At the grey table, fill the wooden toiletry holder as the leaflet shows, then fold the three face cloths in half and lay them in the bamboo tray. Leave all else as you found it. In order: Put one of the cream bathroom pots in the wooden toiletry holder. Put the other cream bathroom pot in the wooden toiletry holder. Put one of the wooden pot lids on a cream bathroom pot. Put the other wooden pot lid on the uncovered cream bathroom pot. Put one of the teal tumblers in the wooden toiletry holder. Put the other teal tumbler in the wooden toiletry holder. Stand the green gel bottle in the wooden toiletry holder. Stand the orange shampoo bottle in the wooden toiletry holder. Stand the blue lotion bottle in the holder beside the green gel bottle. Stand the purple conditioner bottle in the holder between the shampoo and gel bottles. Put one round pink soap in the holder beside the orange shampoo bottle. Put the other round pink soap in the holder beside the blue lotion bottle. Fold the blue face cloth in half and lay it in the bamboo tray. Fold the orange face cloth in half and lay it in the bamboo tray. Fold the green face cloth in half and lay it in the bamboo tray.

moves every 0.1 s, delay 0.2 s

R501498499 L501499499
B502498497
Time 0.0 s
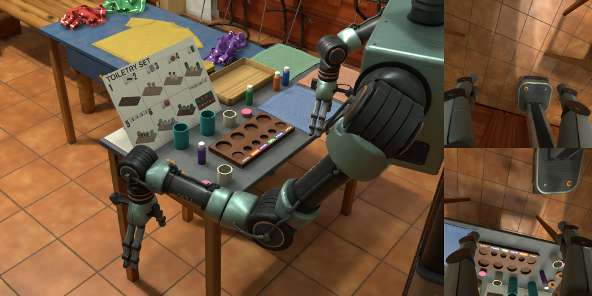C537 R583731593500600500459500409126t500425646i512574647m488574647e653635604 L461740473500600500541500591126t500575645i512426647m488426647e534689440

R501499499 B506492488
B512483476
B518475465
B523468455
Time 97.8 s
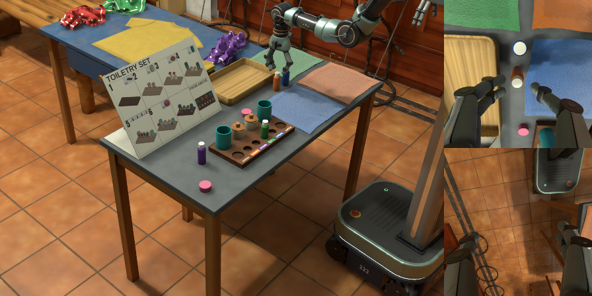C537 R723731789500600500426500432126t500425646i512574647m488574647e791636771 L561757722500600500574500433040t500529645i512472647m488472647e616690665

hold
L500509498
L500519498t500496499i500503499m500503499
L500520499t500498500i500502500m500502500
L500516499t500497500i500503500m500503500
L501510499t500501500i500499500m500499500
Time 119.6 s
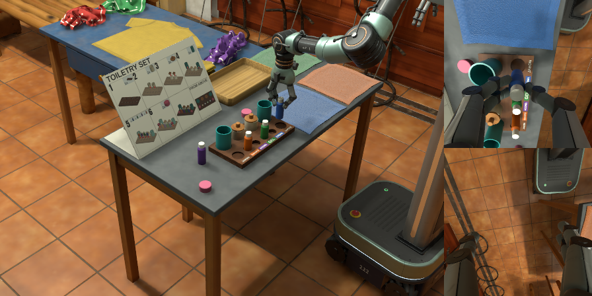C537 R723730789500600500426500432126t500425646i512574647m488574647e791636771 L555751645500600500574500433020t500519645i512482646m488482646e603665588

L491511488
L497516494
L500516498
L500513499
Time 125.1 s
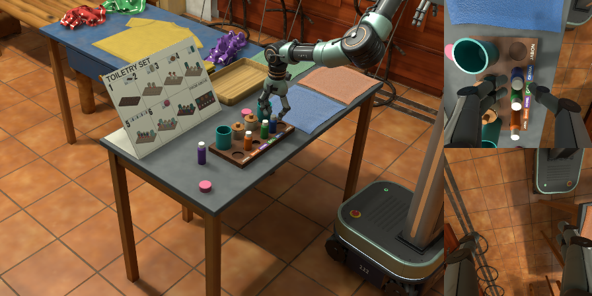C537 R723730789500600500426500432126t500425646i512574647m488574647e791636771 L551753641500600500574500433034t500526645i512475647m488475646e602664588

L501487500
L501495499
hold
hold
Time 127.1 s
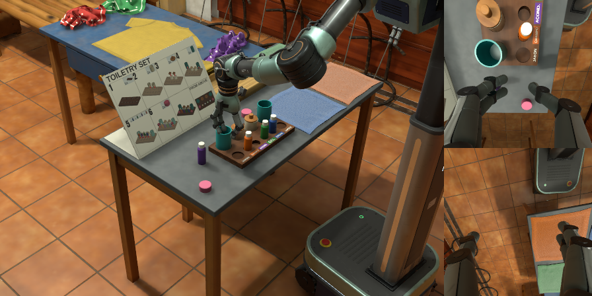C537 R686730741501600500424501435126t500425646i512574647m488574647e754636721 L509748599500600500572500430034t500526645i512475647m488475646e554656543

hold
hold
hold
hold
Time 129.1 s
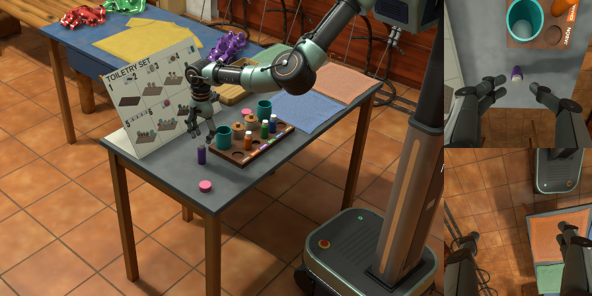C537 R686731741500600500424500435126t500425646i512574647m488574647e754636721 L490756602501600500574500432038t500528645i512473647m488473646e554673561

hold
hold
hold
L501509499t500499500i500501500m500501500
L501518499
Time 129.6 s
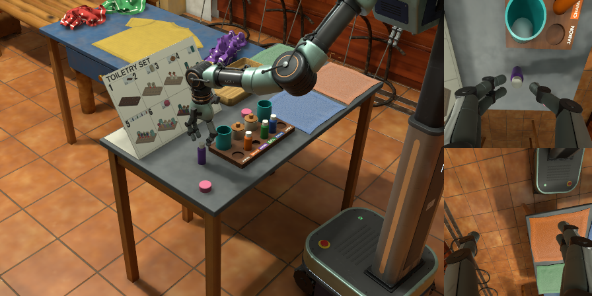C537 R686730741500600500424500435126t500425646i512574647m488574647e754636721 L490756602500600500574500432038t500528645i512473647m488473646e554674561

L500521499
L500517499
L501510499
L501503499
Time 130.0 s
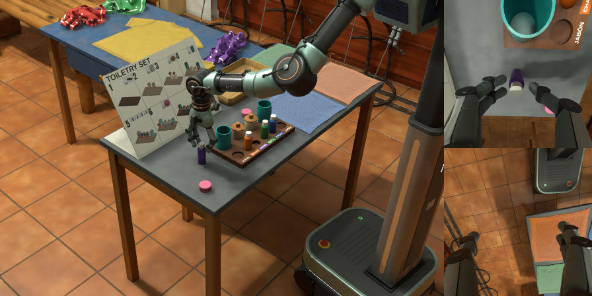C537 R686731741500600500424500435126t500425646i512574647m488574647e754636721 L490765602500600500574500432036t500527645i512474647m488474646e555678566

hold
hold
Lt500496500i500504500m500504500
Lt500488500i500512500m500512500
Li500512500
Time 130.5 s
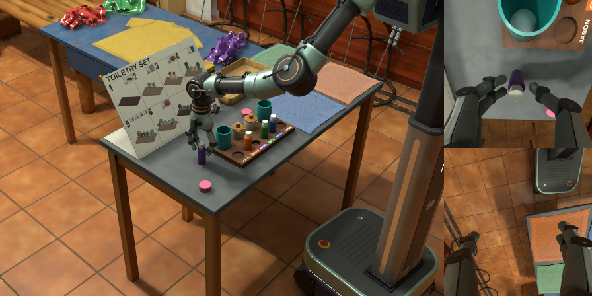C537 R686730741500600500424500435126t500425646i512574647m488574647e754636721 L490766602500600500574500432035t500526645i512474647m488475646e555678567

Lt500498500i500502500m500501500
Lt500496498i500502498m500503498
Lt500492496i500505497m500505497
Lt500493497i500505498
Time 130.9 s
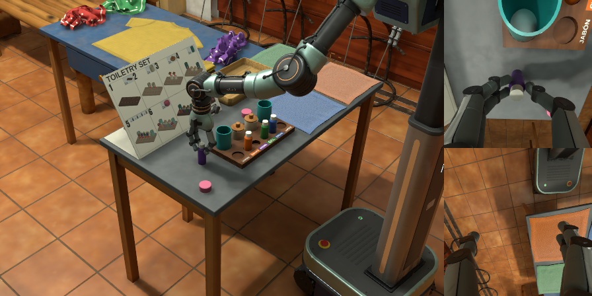C537 R686731741500600500424500435126t500425646i512574647m488574647e754636721 L490765602500600500574500432022t500520646i512481647m488480647e555678567

Lt500493498i500505499m500506499
Lt500495498i500504499m500505499
hold
hold
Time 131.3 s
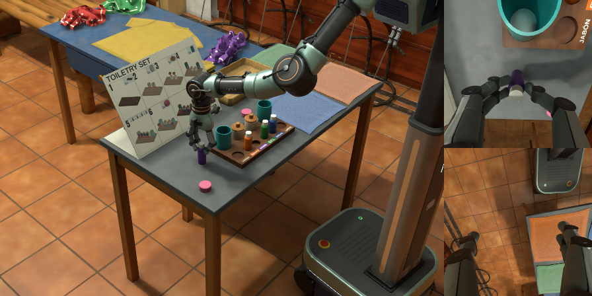C537 R686730741500600500424500435126t500425646i512574647m488574647e754636721 L490766602500600500574500432020t500519645i512482646m488481646e555678567

L501494500
L500488499
L500484499
L501482499
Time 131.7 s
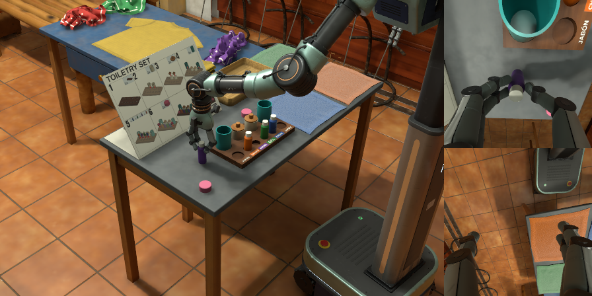C537 R686731741500600500424500435126t500425646i512574647m488574647e754636721 L490763602500600500574500432020t500519645i512482646m488481646e555677565

L501480499
L501478499
L500476500
L501475500
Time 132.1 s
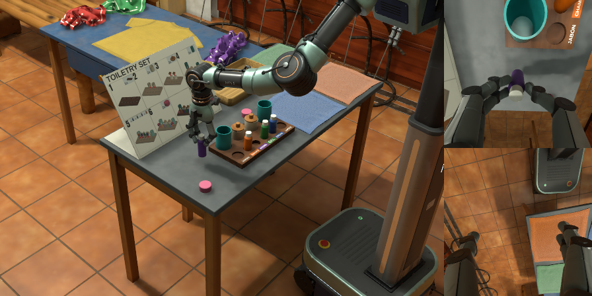C537 R686730741500600500424500435126t500425646i512574647m488574647e754636721 L490754602500600500574500432020t500519645i512482646m488481646e554673560

L502473500
L504472501
L511475504
L519481507
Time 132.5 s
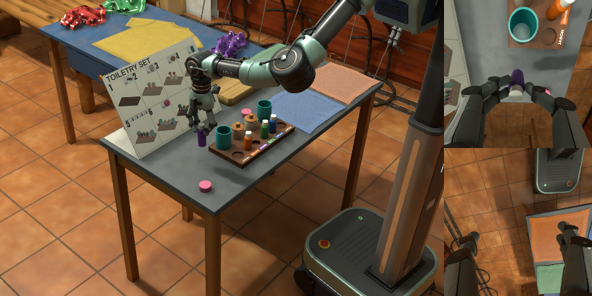C537 R686730741500600500424500435126t500425646i512574647m488574647e754636721 L490744602500600500574500432020t500519645i512482646m488481646e551665554

L525488511
L528495512
L529498513500499500500
L530499513
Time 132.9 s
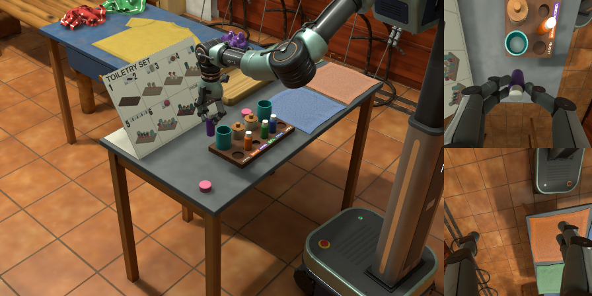C537 R686730741500600500424500435126t500425646i512574647m488574647e754636721 L502739607500600500574500432020t500519645i512482646m488481646e551660549

L530499513
L530499513
L531499514
L531500513
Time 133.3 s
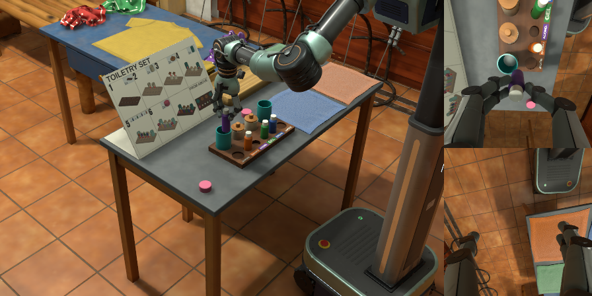C537 R686730741500600500424500435126t500425646i512574647m488574647e754636721 L513738613499600500574500433020t500519645i512482646m488481646e555663547

L530499513501500499500
L529499513
L528499513
L527501511
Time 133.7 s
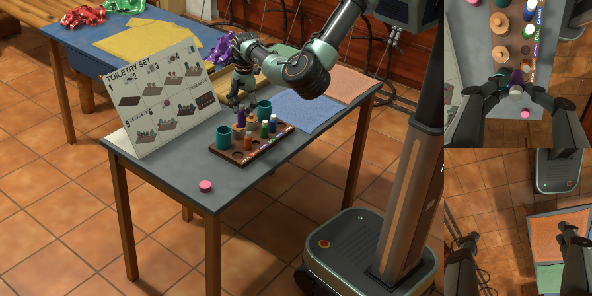C537 R686730741500600500424500435126t500425646i512574647m488574647e754636721 L527739620500600500574500433020t500519645i512482646m488481646e561670548

L523507509
L518514507
L510520504
L503523501
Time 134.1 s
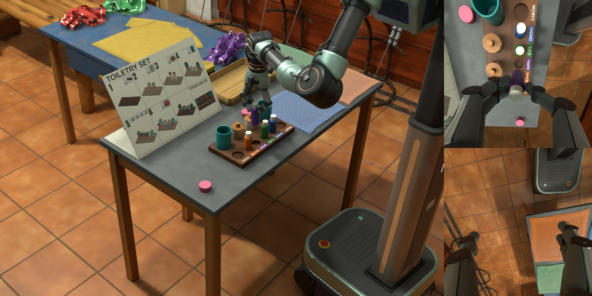C537 R686730741500600500424500435126t500425646i512574647m488574647e754636721 L536742623500600500574500433020t500519645i512482646m488481646e572680552

L500523499
L500521499
L500519499
L500517499
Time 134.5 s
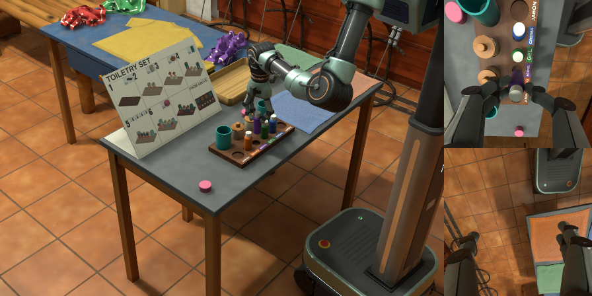C537 R686730741500600500424500435126t500425646i512574647m488574647e754636721 L536752624500600500574500433020t500519645i512482646m488481646e579685557

L500515499
L501511499
L500506499
hold
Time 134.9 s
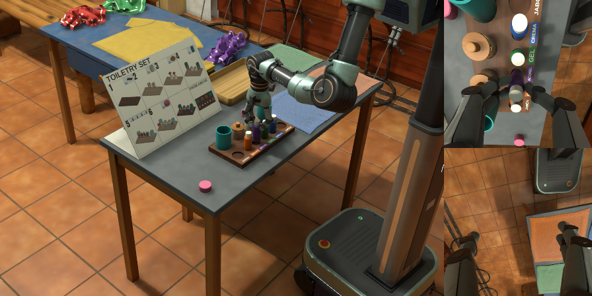C537 R686731741500600500424500435126t500425646i512574647m488574647e754636721 L536759624500600500574500433020t500519645i512482646m488481646e582688560

hold
L501499499
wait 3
L500500499
L499501499
L499501499
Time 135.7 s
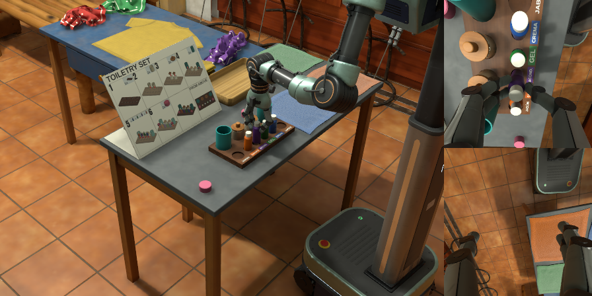C537 R686731741500600500424500435126t500425646i512574647m488574647e754636721 L536760624500600500574500433020t500519645i512482646m488481646e582688560

L500501499
L501502499
Lt500495499m500506498
L500501499
